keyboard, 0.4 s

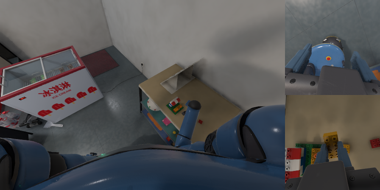R 429 761 376, 37 84 40, 74 0 -67, 25. L -460 1080 -33, 0 100 0, 6 0 100, 94. Base. Camera 1732, 0 84 54, 100 0 0

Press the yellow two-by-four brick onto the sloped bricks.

R> a44 r19 w32 k9 e4 j9 x11
